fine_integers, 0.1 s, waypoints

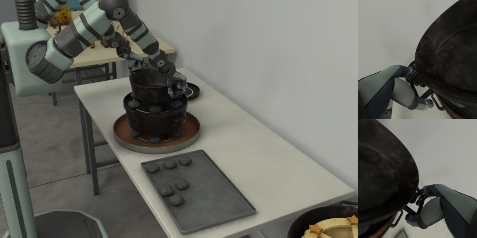R 562 -179 976, 2 1 -100, 97 23 2, 37, tips 11 15 103, 19 73 104, 5 56 102, -9 36 47. L 491 81 979, 0 1 -100, -97 -25 -1, 47, tips 12 -5 105, 20 -69 105, 5 -59 104, -9 -36 46. Base. Camera -119 -1593 1675, 39 80 -46, 90 -44 0
56208,-17915,97638,19419,24595,271,3665,1074,1531,10315,1908,7264,10393,502,5648,10247,-870,3615,4726,49058,8105,97937,-24823,19126,5,4664,1218,-476,10477,2040,-6935,10480,485,-5864,10366,-871,-3641,4646,0,0,0

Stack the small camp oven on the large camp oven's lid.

56013,-17793,97522,19418,24650,89,5799,1362,275,10414,2005,8296,10493,503,7402,10447,-871,3415,5226,48894,8211,97654,-24793,19208,3,6751,1218,649,10374,1906,-8206,10478,487,-7544,10472,-871,-3441,5146,27,-10,4
